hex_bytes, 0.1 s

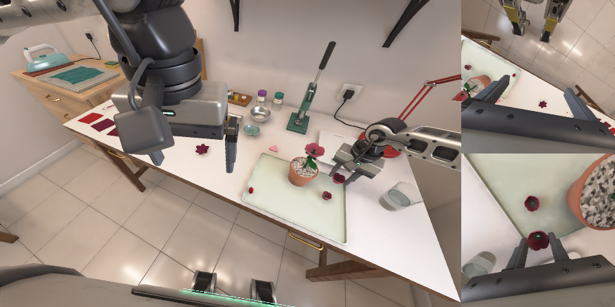R 384 461 292, 0 100 0, -76 0 65, 41. L -61 195 156, 0 100 0, -99 0 12, 110. Base. Camera 1307, 0 75 66, 100 0 0

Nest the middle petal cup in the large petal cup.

80280F6E8800800800A3C800800800800800800000800800800
